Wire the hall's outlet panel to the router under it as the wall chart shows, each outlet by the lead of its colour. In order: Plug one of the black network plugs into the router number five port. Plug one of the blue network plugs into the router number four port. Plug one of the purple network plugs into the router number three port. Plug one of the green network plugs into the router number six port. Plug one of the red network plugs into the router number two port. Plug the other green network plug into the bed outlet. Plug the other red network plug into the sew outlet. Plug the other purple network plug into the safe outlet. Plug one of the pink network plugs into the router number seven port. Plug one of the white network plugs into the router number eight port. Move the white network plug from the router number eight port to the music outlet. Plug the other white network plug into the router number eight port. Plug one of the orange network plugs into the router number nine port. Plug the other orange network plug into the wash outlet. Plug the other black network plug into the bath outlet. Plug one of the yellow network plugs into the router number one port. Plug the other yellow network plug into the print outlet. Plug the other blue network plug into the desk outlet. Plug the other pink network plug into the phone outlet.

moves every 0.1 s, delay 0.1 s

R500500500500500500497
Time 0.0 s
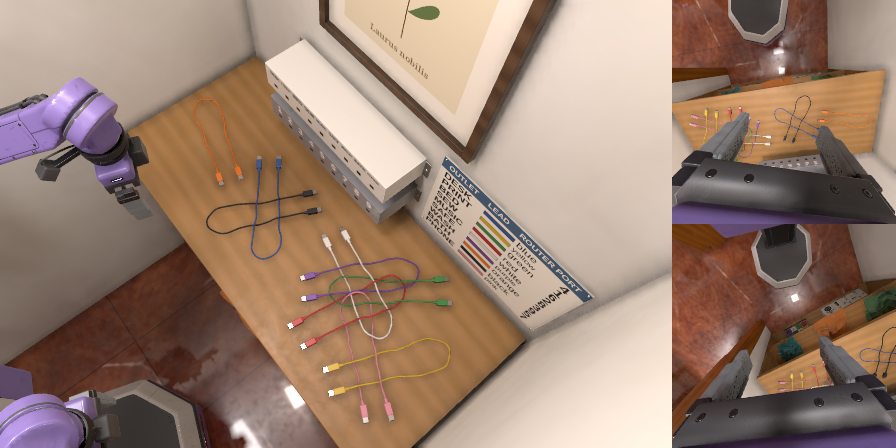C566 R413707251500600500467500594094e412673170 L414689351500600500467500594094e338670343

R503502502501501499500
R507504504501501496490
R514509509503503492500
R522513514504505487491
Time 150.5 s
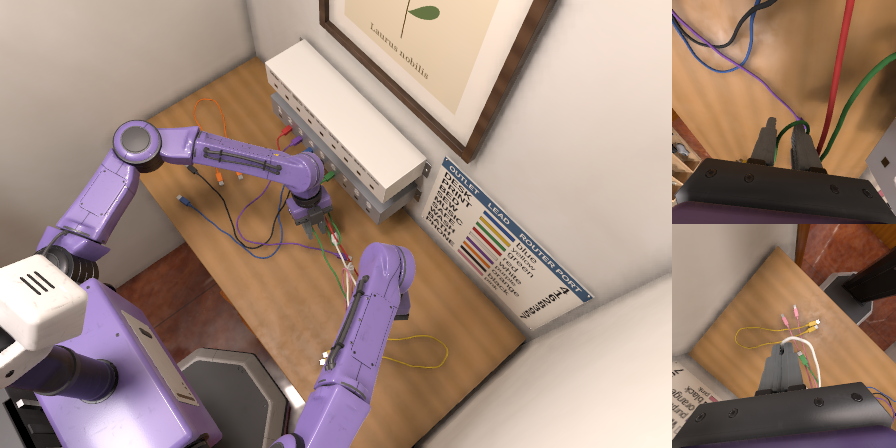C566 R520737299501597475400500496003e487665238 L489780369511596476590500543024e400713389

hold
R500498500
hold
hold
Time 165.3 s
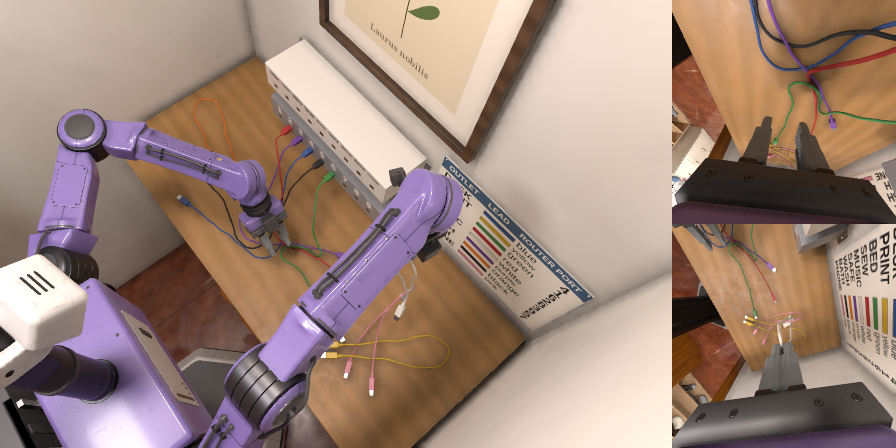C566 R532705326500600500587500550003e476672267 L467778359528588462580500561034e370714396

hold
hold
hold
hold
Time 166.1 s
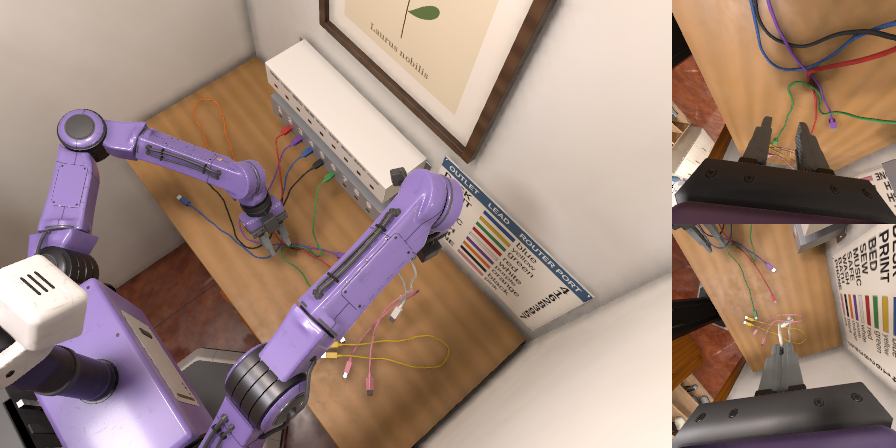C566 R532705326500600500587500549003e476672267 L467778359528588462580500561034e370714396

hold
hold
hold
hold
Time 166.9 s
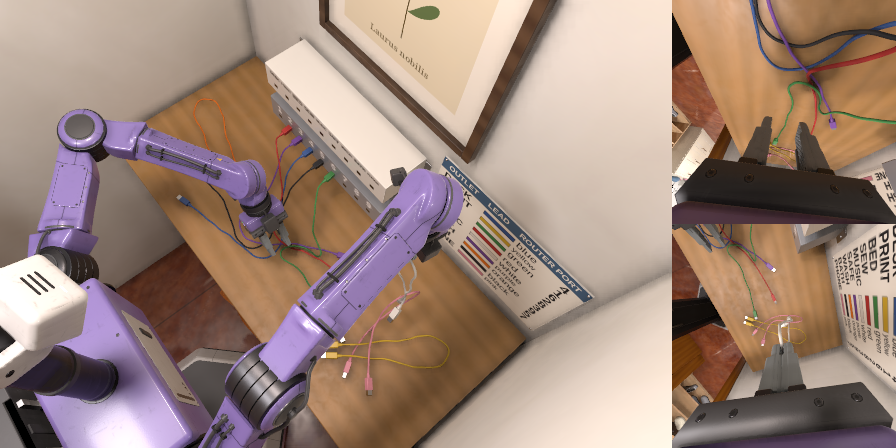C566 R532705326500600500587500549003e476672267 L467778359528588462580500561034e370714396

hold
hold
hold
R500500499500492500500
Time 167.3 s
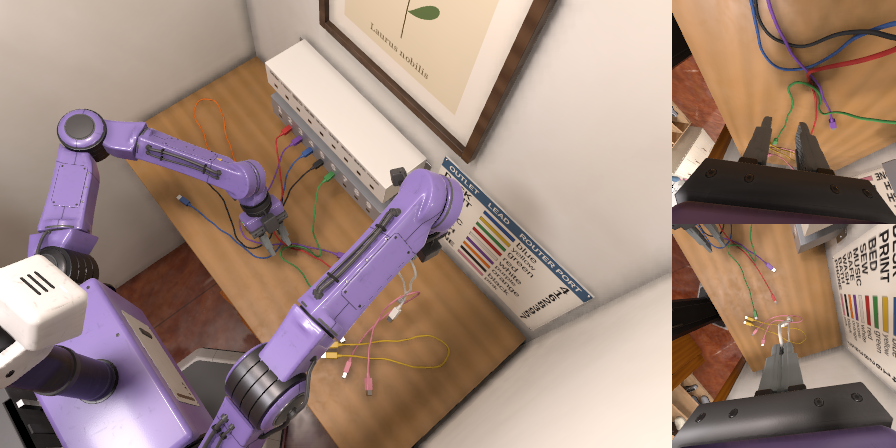C566 R532705326500600500587500549003e476672267 L467778359528588462580500561034e370714396

R500500499500483500500
R500499499500477500500
R500499500500476500500
R500499500500476500500
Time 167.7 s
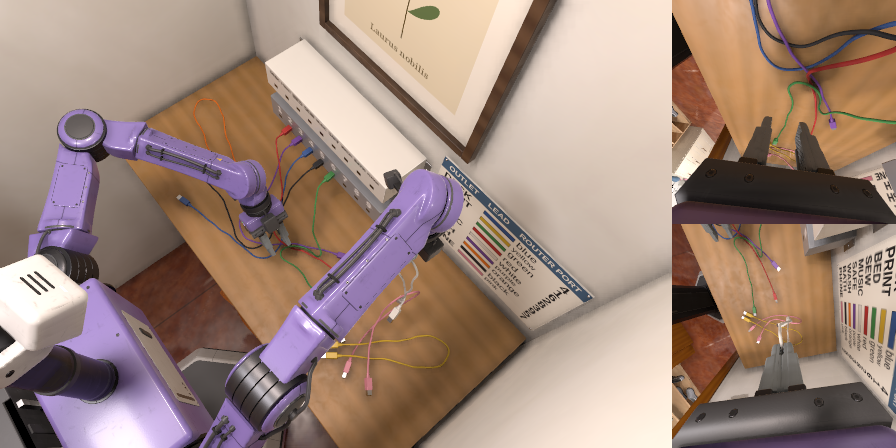C566 R532705326500600500578500562003e477672267 L467778359528588462580500561034e370714396

R499500500500476500500
R500500500500476500500
R500500499500476500500
R500500500500476500500
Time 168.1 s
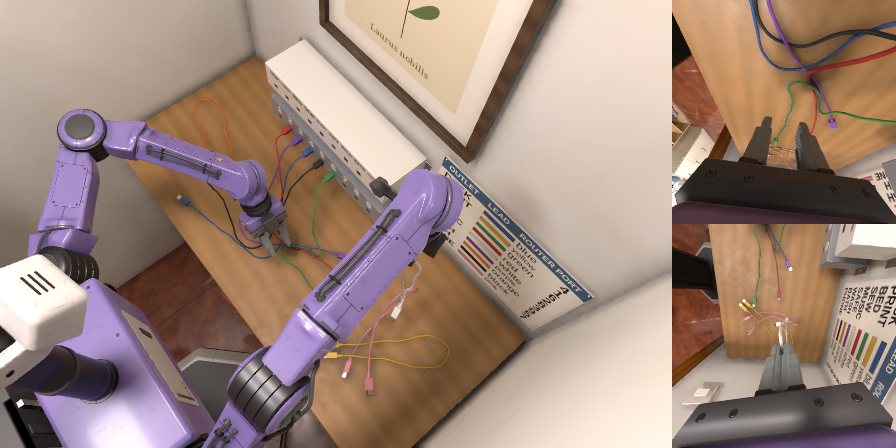C566 R532705326500600500557500582003e477671266 L467778359528588462580500561034e370714396

R500500500500476500500
R500500500500476500500
R500500500500476500500
R500500499500476500500
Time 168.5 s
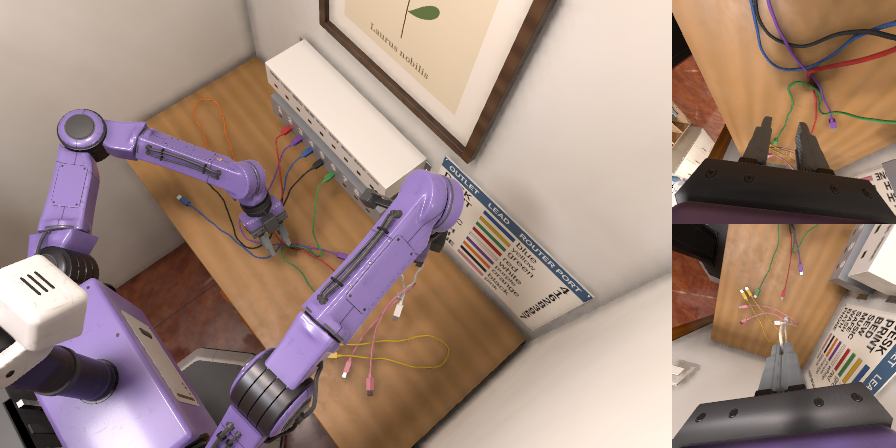C566 R532705326500600500530500596003e478671265 L467778359528588462580500561034e370714396

R500500500500476500500
R500500500500476500500
R500500500500476500500
R499500500500476500500
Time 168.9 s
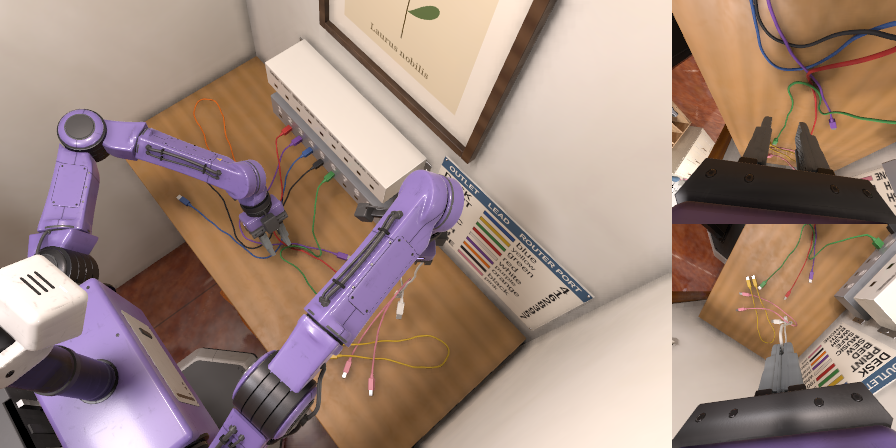C566 R532705326500600500500500600003e479672265 L467778359528588462580500561034e370714396

R499499499500476499500
R500499499500476499500
R500499500500476500500
R500500500500476500500
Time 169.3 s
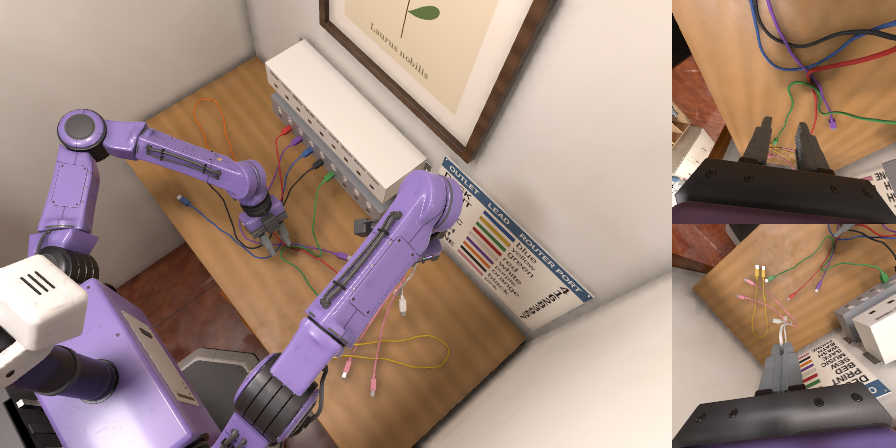C566 R532705326500600500470500596003e480671264 L467778359528588462580500561034e370714396

R500500500500476500500
R500500500500476500500
R499500500500476500500
R500500500500476500500
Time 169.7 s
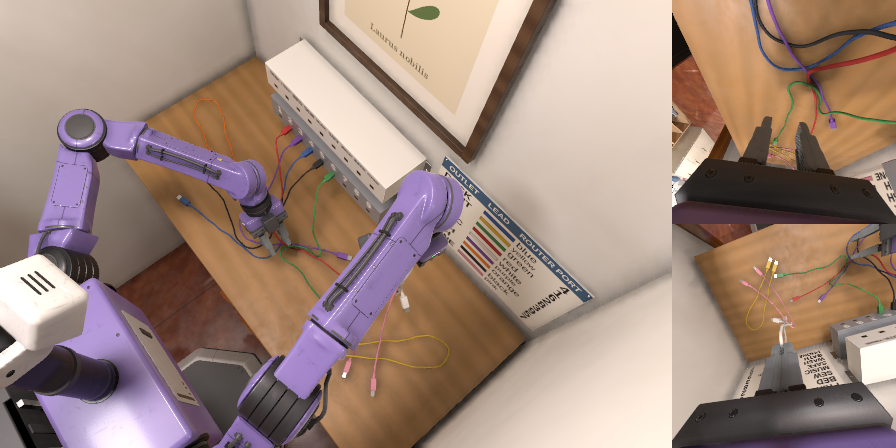C566 R532705326500600500444500583003e481671263 L467778359528588462580500561034e370714396

R500500499500478500500
R500500499500485500500
hold
hold
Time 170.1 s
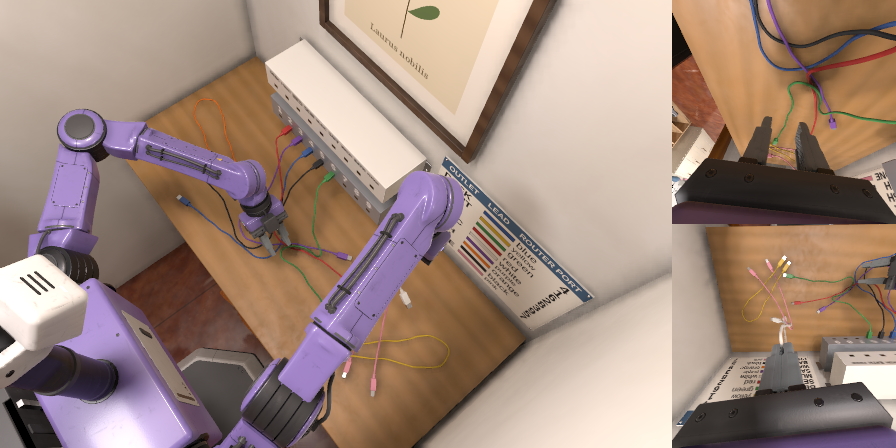C566 R532705326500600500424500565003e482671262 L467778359528588462580500561034e370714396

hold
hold
hold
hold
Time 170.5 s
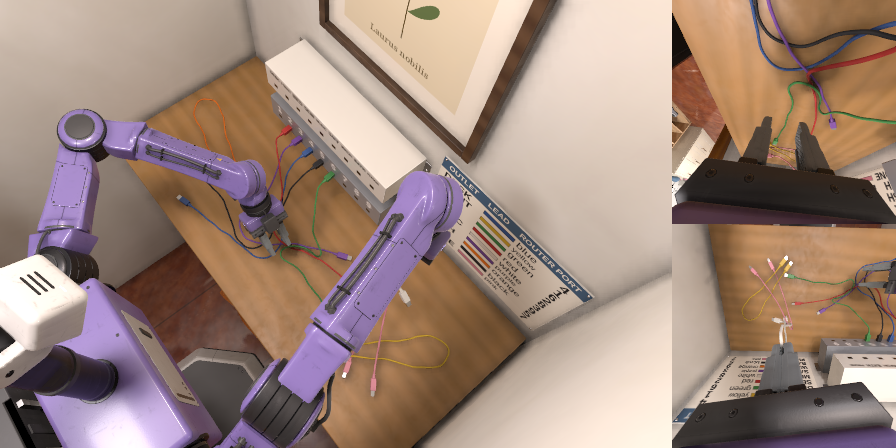C566 R532705326500600500423500564003e482671262 L467778359528588462580500561034e370714396

hold
hold
R500499500500489500500
R500499500500477500500
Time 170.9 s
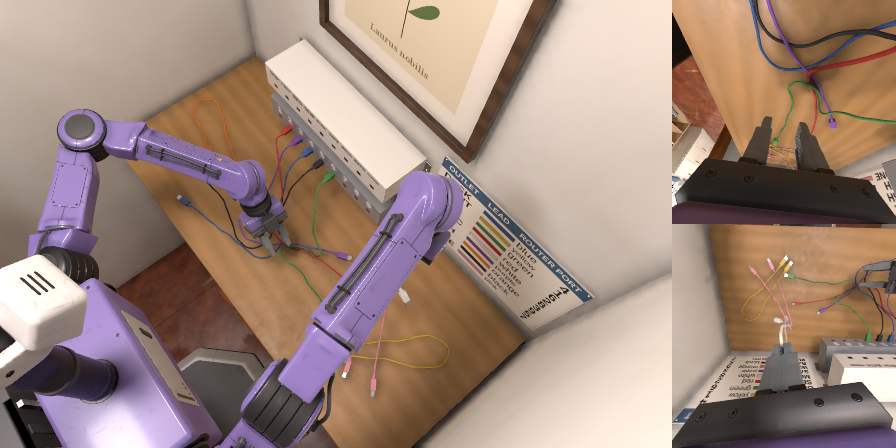C566 R532705326500600500423500564003e482671262 L467778359528588462580500561034e370714396

R500500500500463500500
R500500500500454500500
R500500500500448500500
R500499500500446499500
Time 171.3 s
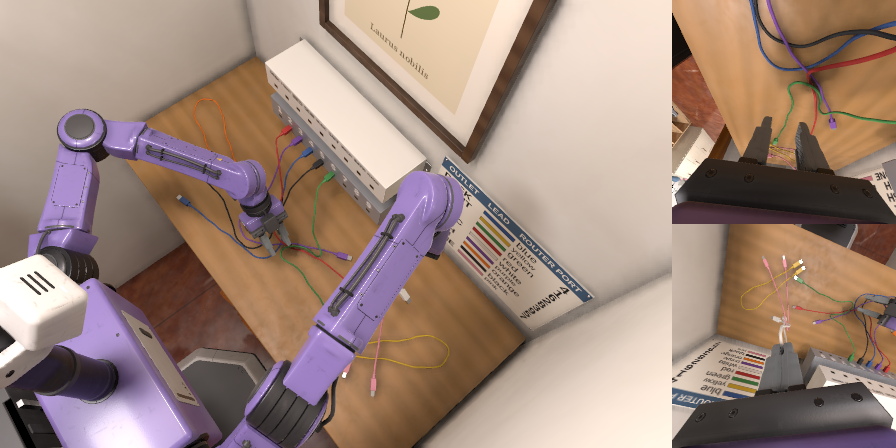C566 R532705326500600500405500530003e483672261 L467778359528588462580500561034e370714396

R500500500500446499500
R500500499500446499500
R500500499500445500500
R501500500500445500500e512507495
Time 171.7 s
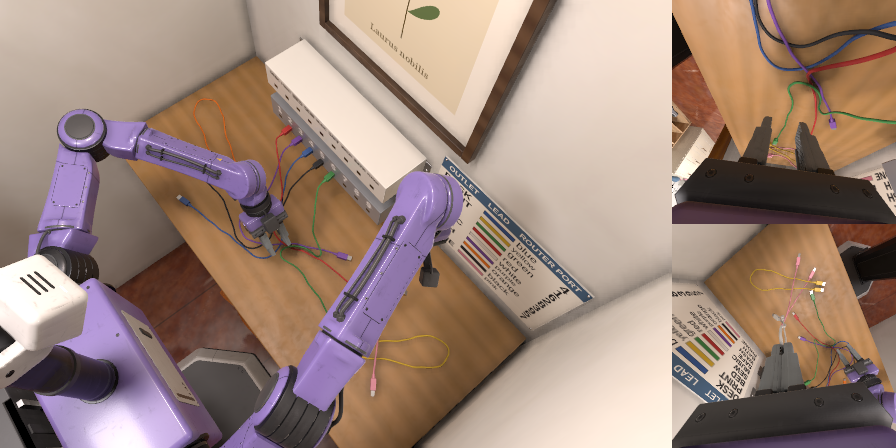C566 R532705326500600500406500465003e486673259 L467778359528588462580500561034e370714396

R500500500500445500500
R500500500500447500500
R500499500500454500500
R500499500500464500500
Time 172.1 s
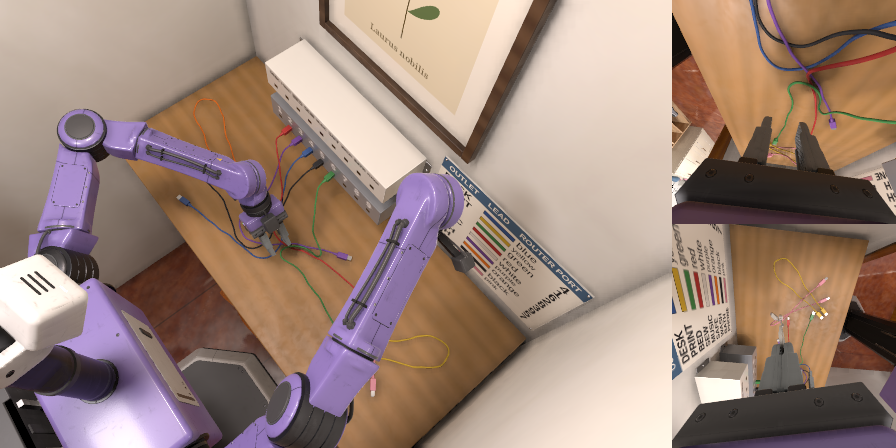C566 R532705326500600500449500414003e490675258 L467778359528588462580500561034e370714396

R500500500500476499500
R500500500500486499500
R500500500500494500500
hold
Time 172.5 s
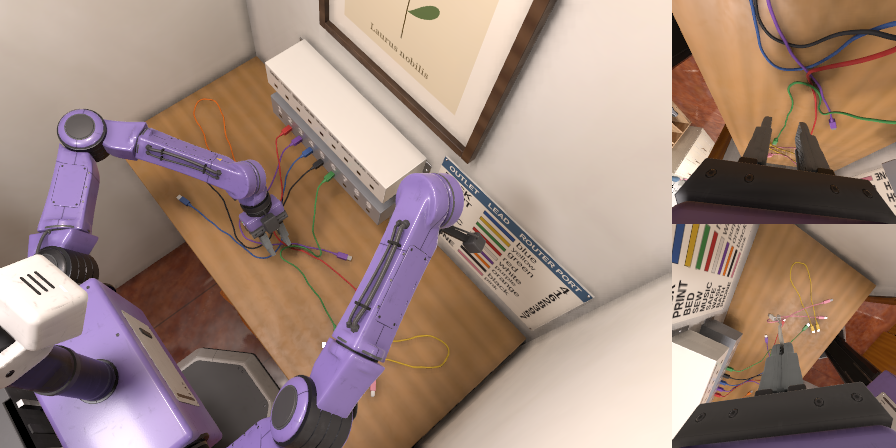C566 R532705326500600500482500402003e491676257 L467778359528588462580500561034e370714396

hold
hold
hold
hold
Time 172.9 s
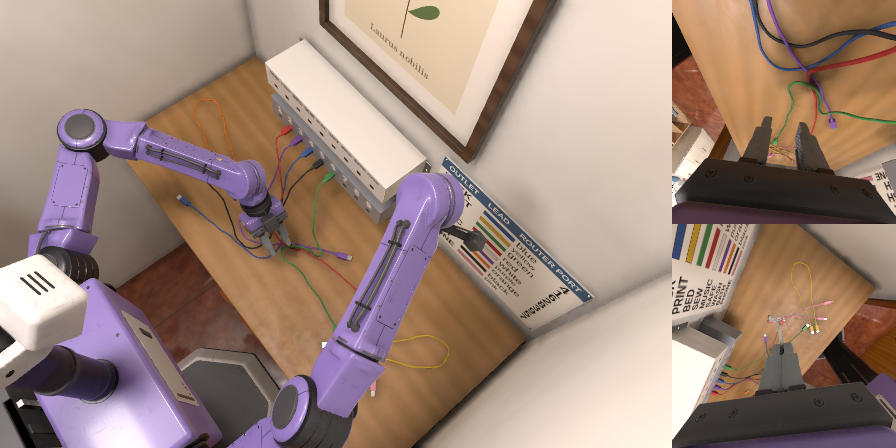C566 R532705326500600500484500401003e491676258 L467778359528588462580500561034e370714396

hold
hold
hold
hold
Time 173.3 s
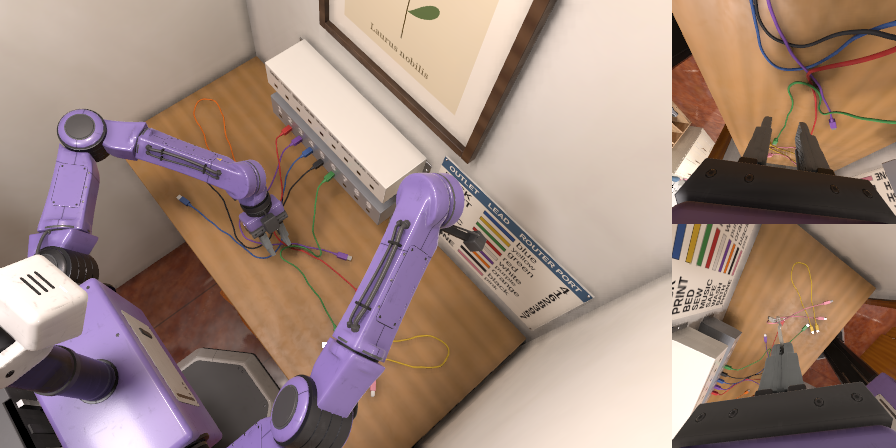C566 R532705326500600500484500401003e491676258 L467778359528588462580500561034e370714396

hold
hold
hold
hold
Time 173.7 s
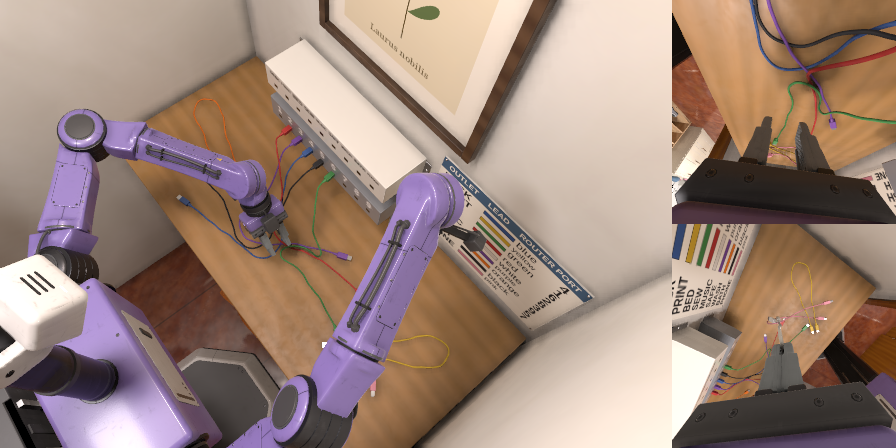C566 R532705326500600500484500401003e491676258 L467778359528588462580500561034e370714396

R499500499500498500500
R499500499500491500500
R500500499500483500500
R500500500500472500500
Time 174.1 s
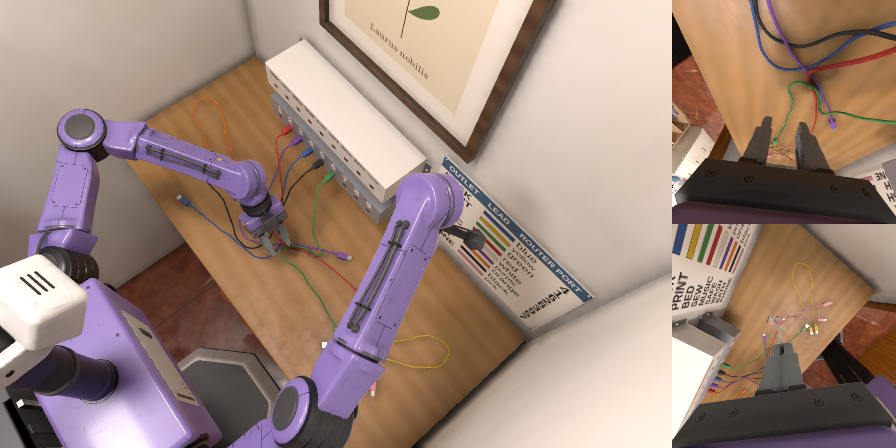C566 R532705326500600500490500401003e491676257 L467778359528588462580500561034e370714396

R500500500500463500500
R500499500500458500500
R500499500500457500500
R500500500500457500500
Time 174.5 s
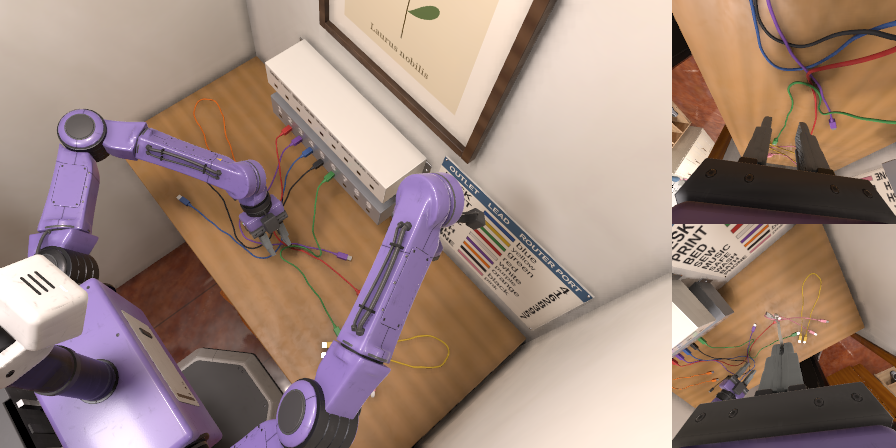C566 R532705326500600500534500406003e493677257 L467778359528588462580500561034e370714396

R500500500500458500500
R500500500500463500500e507508498
R500500500500471500500
R500500500500481500500
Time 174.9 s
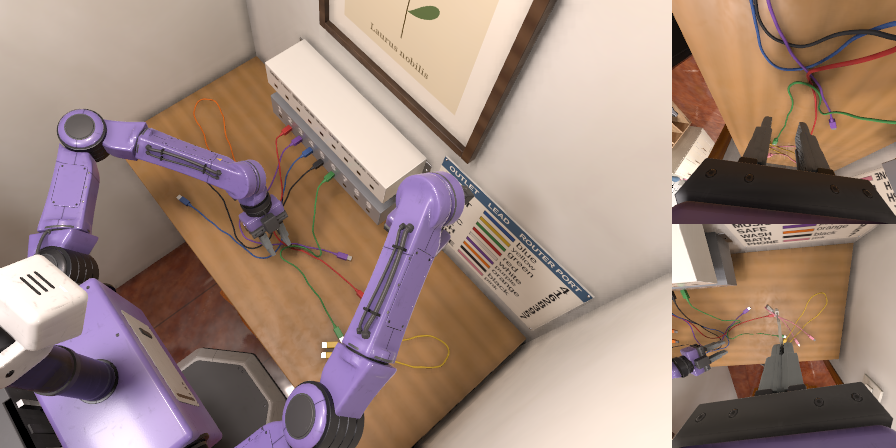C566 R532705326500600500574500433003e495680257 L467778359528588462580500561034e370714396

R500500499500489500500
hold
hold
hold
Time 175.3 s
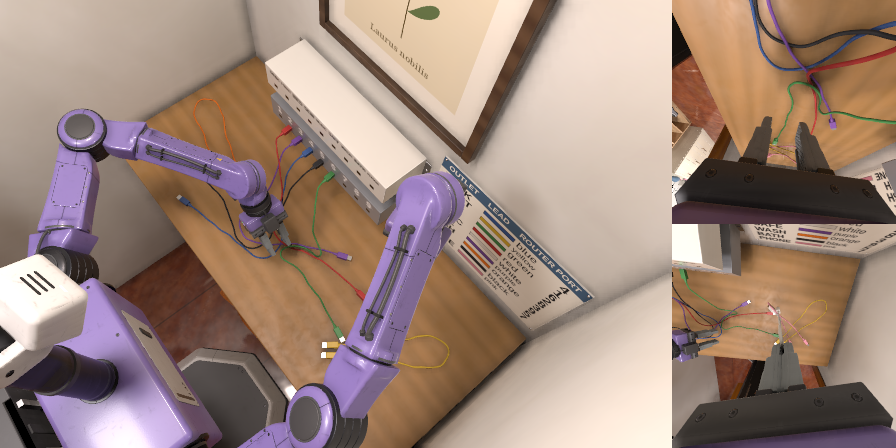C566 R532706326500600500583500444003e496681257 L467778359528588462580500561034e370714396

hold
hold
hold
hold
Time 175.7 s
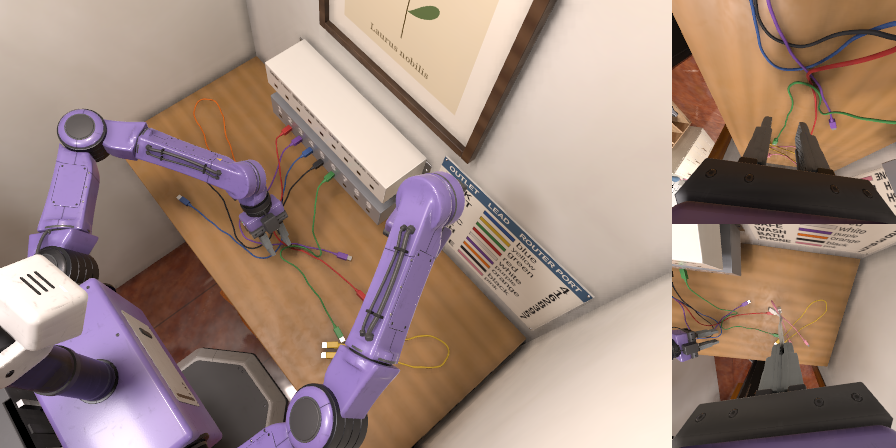C566 R532705326500600500583500444003e496681257 L467778359528588462580500561034e370714396

hold
hold
hold
hold
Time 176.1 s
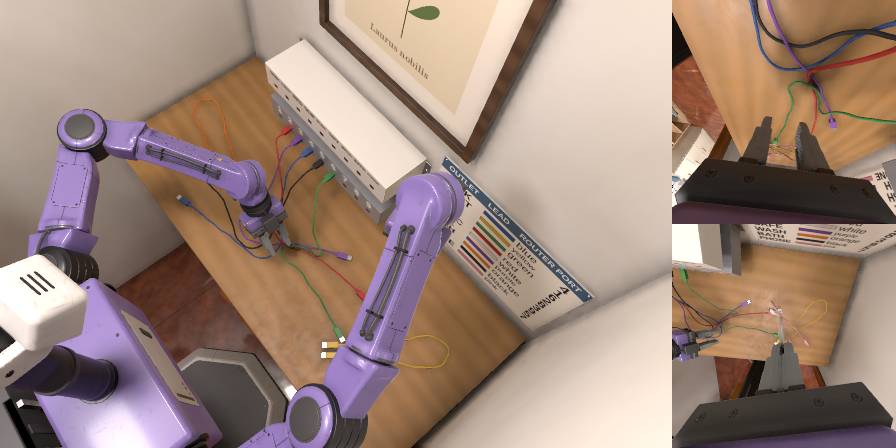C566 R532705326500600500582500443003e496681257 L467778359528588462580500561034e370714396

hold
hold
hold
hold
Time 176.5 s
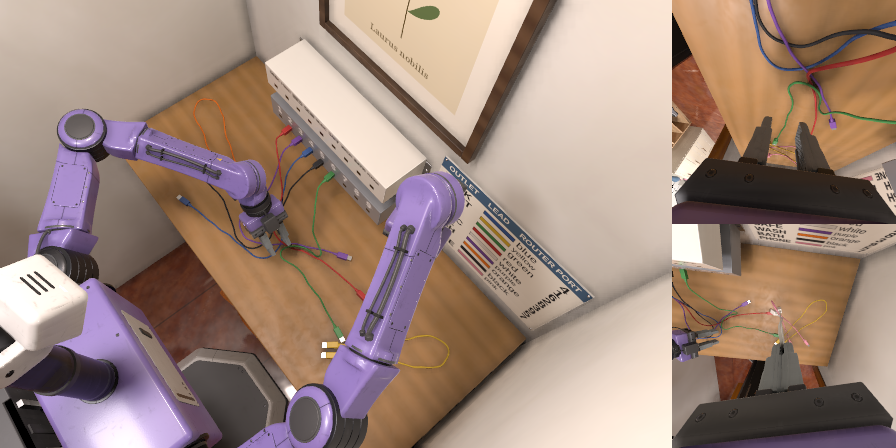C566 R532705326500600500582500443003e496681257 L467778359528588462580500561034e370714396

hold
hold
R504497496
R509495491501502499500
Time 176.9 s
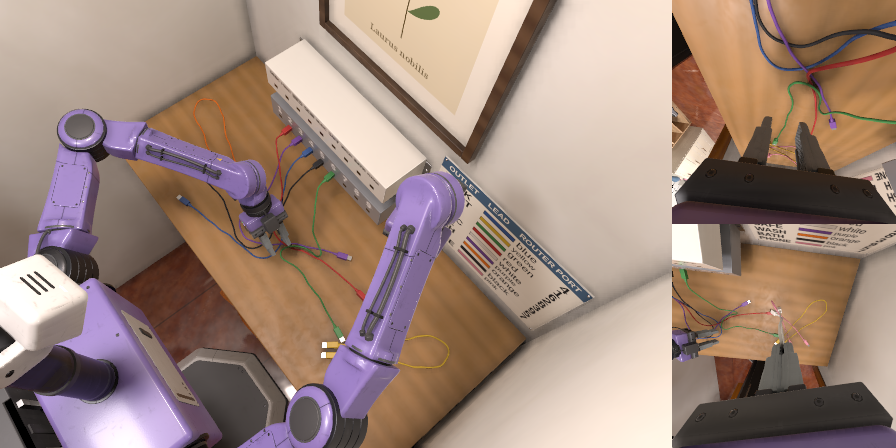C566 R532705326500600500582500443003e496681257 L467778359528588462580500561034e370714396

R517490482501504499500
R524487475501505499500
R528485470501506499500
R529485470501506498500
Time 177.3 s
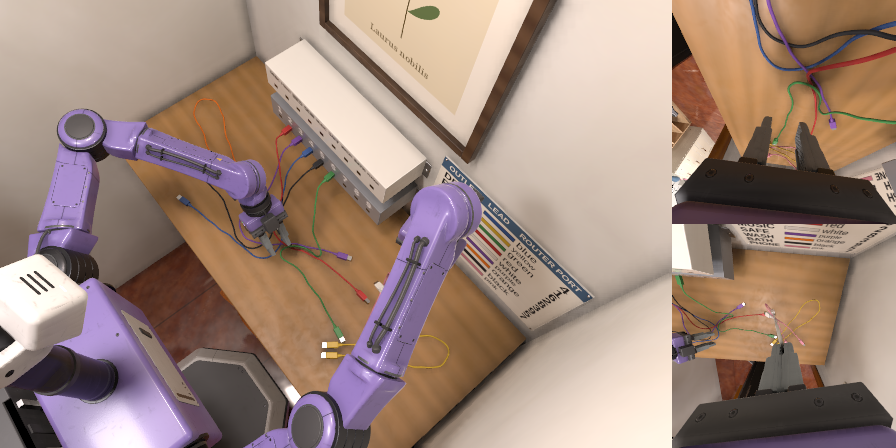C566 R538702320501600502580500440003e497680254 L467778359528588462580500561034e370714396

R523488476501505498500
R516491483501504499500
R508495491
R504498496
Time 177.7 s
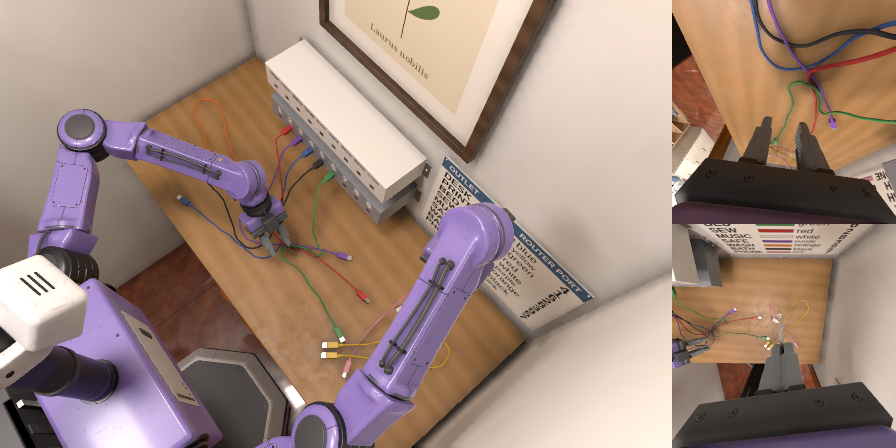C566 R546698312502600503576500435003e498679250 L467778358528588462580500561034e370714396

hold
hold
hold
hold
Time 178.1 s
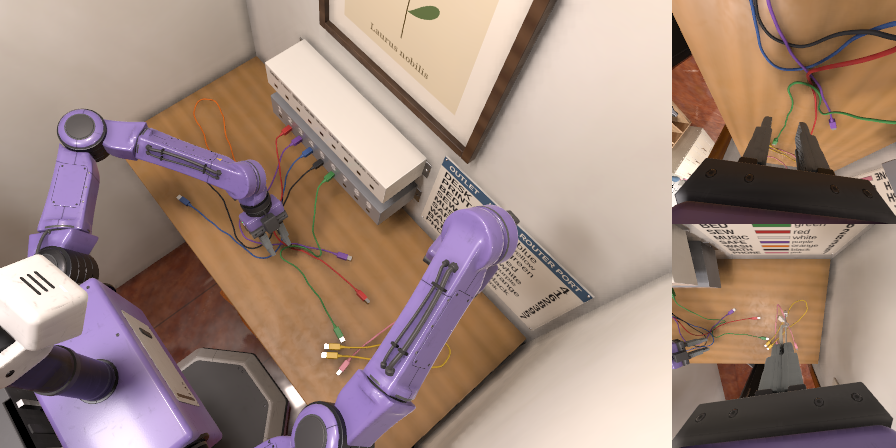C566 R547698311503600503576500435003e498679250 L467778359528588462580500561034e370714396

hold
hold
hold
hold
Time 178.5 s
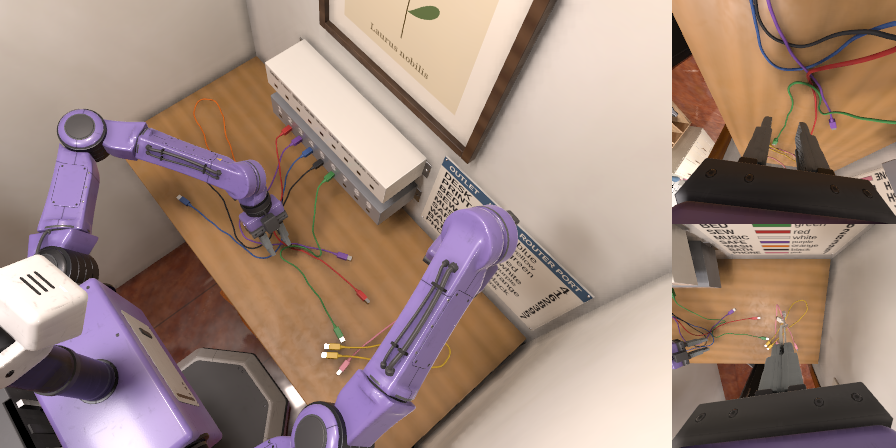C566 R547698311503600503576500435003e498679250 L467778359528588462580500561034e370714396

hold
hold
hold
hold
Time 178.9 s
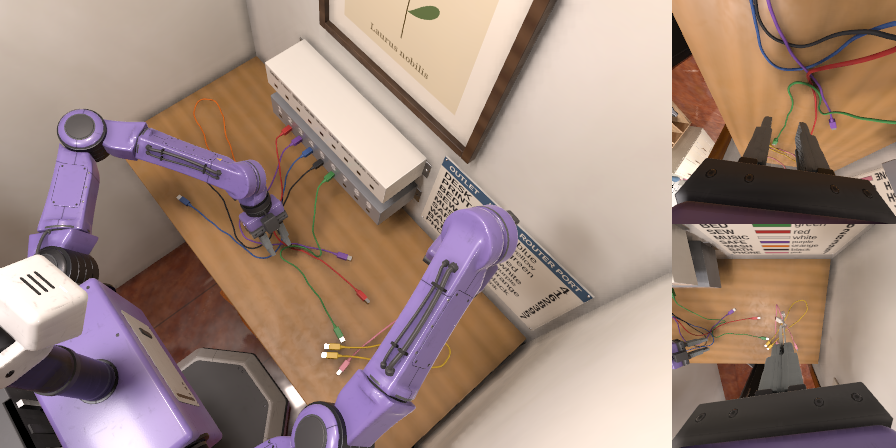C566 R547698311502600503576500435003e498679250 L467778359528588462580500561034e370714396

hold
hold
R500498500 L500499500
R500494500e501496500 L500494500e500495500
R500487500e501488499 L500487500e500488500
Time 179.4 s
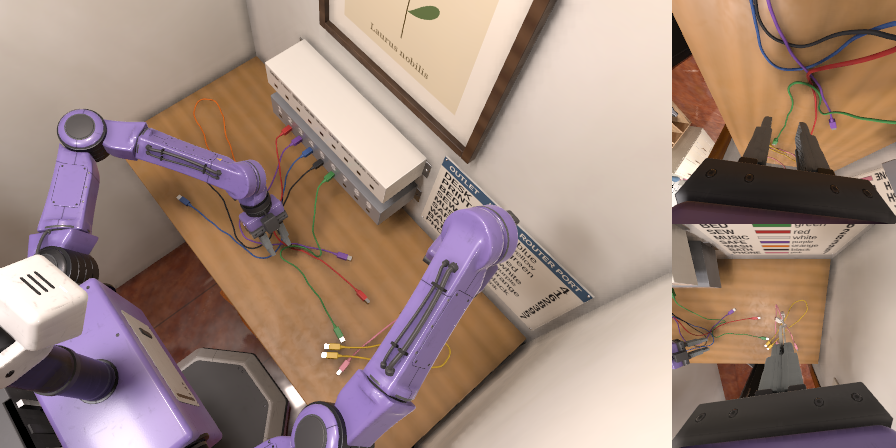C566 R547698311502600503576500435003e498679250 L467778359528588462580500561034e370714396

R500479500e501479499 L500478500e500479500
R499471499e499474502 L499472499e500473500
R499467499e497473505 L499467499e500471500
R499468500e497473505 L499469500e500472500
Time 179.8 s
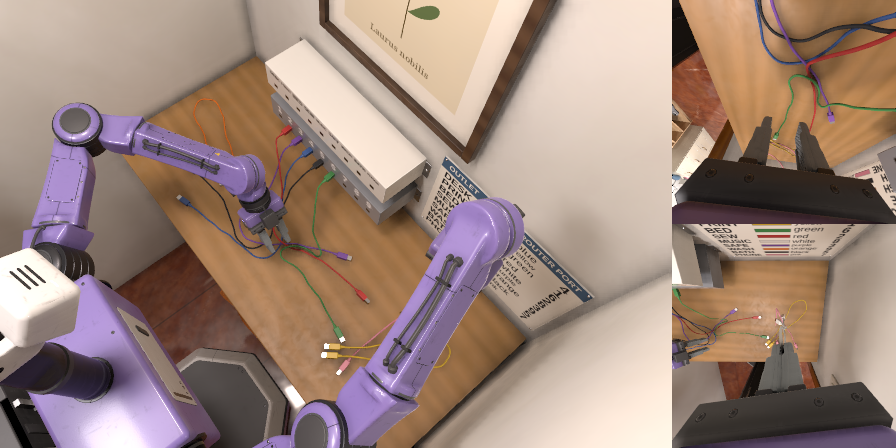C566 R547691311502600503576500435003e498674251 L467772359528588462580500561034e370708396

R500471500e498473503 L500470500e500473500
R500473500e499474501 L500473500e501473500
R500474500e500474500 L500474500e501474500
R500474500e500474500 L500474499e501474500
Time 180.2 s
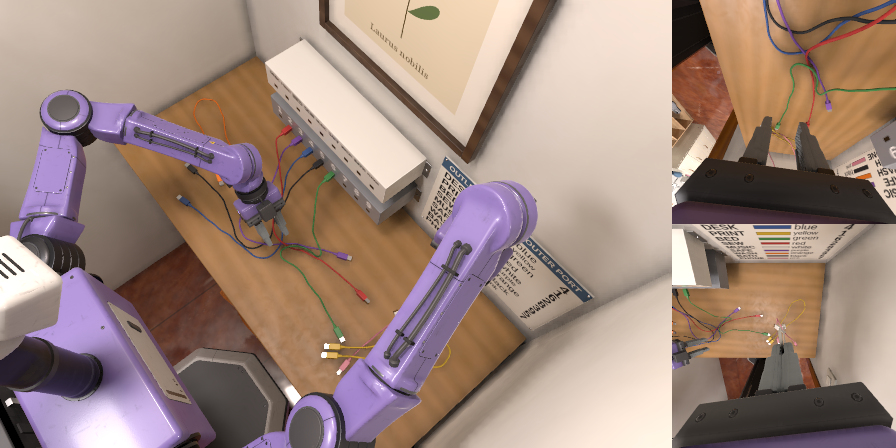C566 R547680311502600503576500435003e498664252 L467761359528588462580500561034e370698396

R500475500e501474498 L500475500e501474500
R500479500e503474494 L500480500e501476500
R500487500e504481493 L500487500e501483500
Re502490495
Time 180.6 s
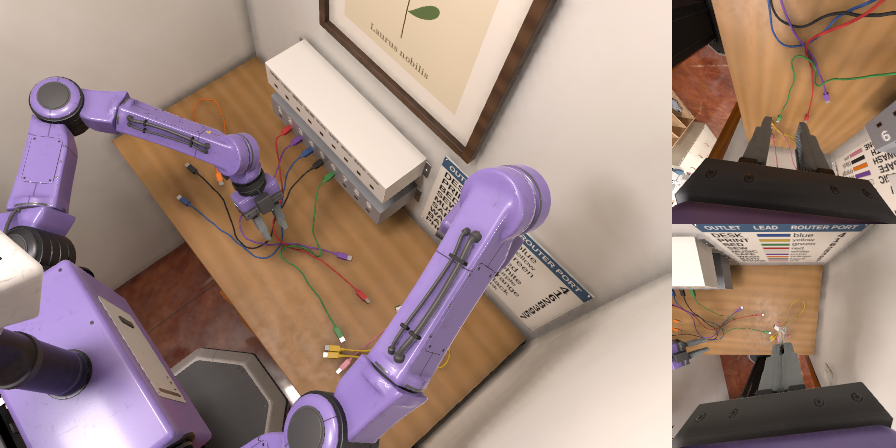C566 R547672311502600503576500435003e498655251 L467752359528588462580500561034e370689396

hold
hold
hold
hold
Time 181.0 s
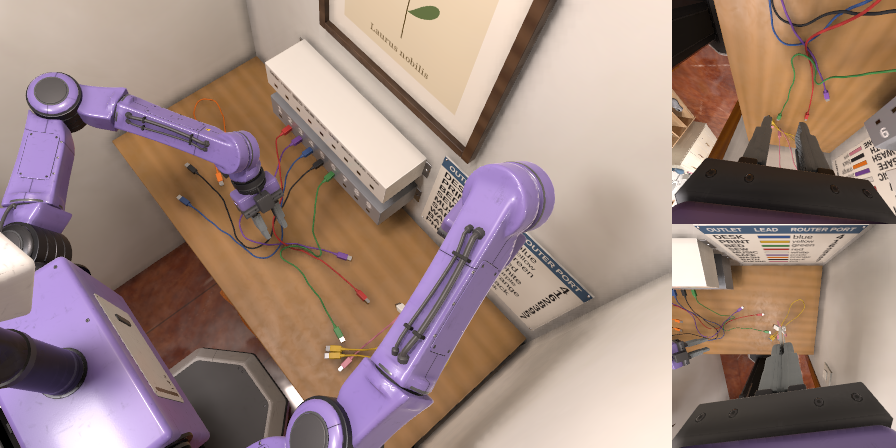C566 R547670311502600503576500435003e499652250 L467751358528588462580500561034e370687396

L500500499
R500499499 L504504495500501500500
L509509488
L518516478500502500500
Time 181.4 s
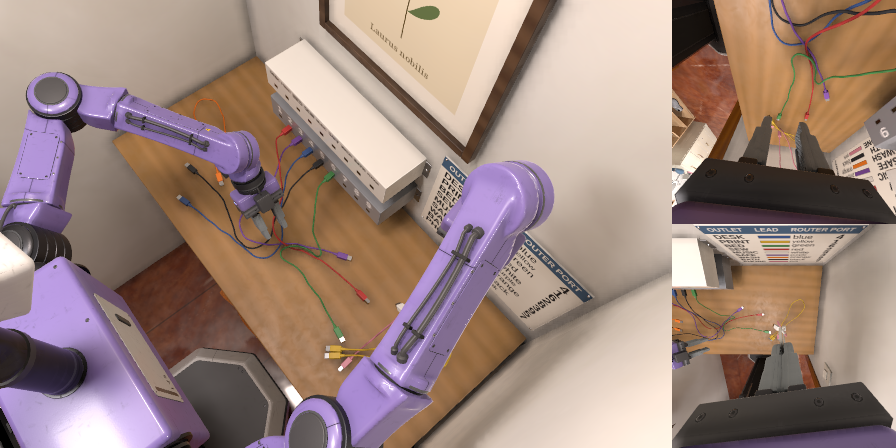C566 R547670311503600503576500435003e499652250 L467751358528588462580500560034e371687396

L526523468500503500500
L531528460499504499500
L534531457499504499500e549512491
L535531456499504499500e549517488
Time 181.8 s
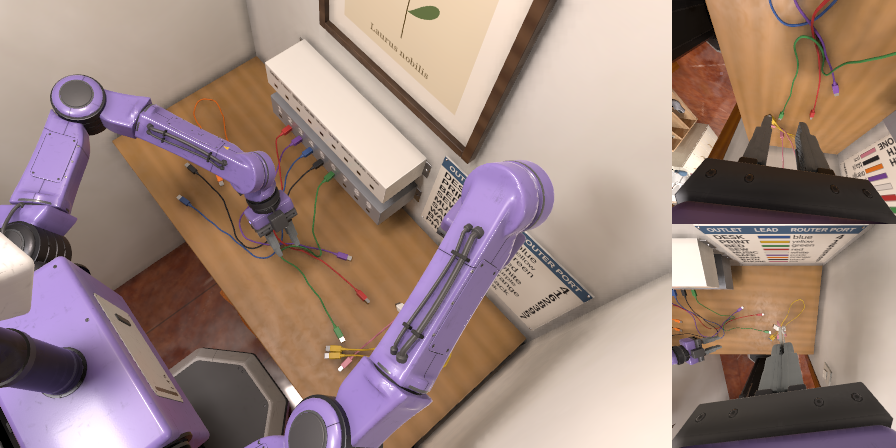C566 R547670311503600503576500435003e499652250 L475758348527588461582501558034e383688395

L535531456500504499500e550518484
L535531455499504499500e550519480
L535532455499504498500e548520476
L535532456499503498500e545522473
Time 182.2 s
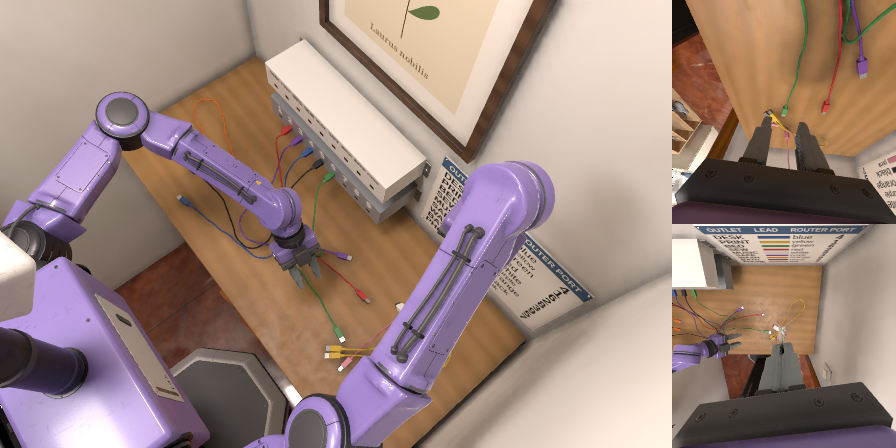C566 R547670311503600503576500435003e498652251 L487770333525588459585501553034e401694389

L533532458500503498500e542524470
L529532464500503499500
L522532472
L513527483500501499500
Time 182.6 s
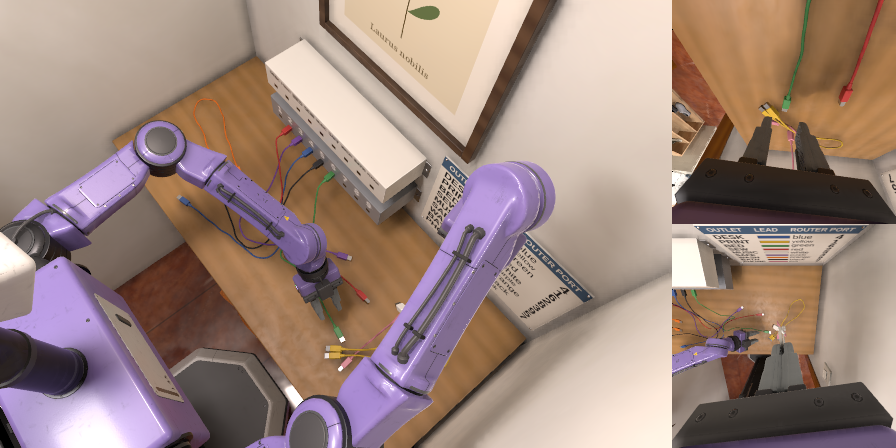C566 R547670311502600503576500435003e499652250 L499781318524587457587501549034e417702378

L506520492
L502512498
hold
hold
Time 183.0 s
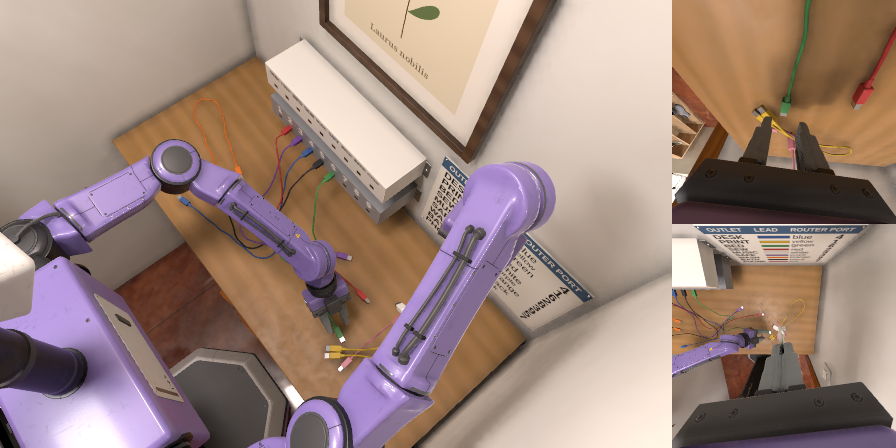C566 R547670311502600503576500435003e499652250 L502789313524587456588500548034e421708373

hold
L500504499
L501510499
L501518497
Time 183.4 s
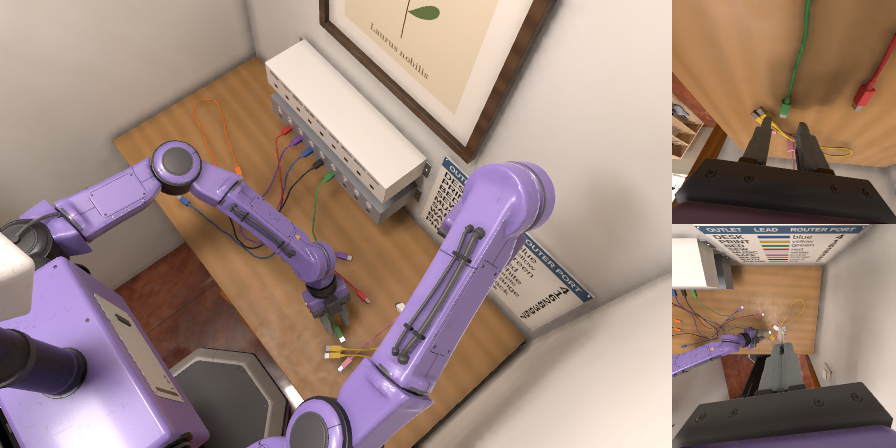C566 R547670311502600503576500435003e499652250 L502790313524587457588500548034e421708373

L502523497501499500500e502515493
L501523497
L501520498
L500514500
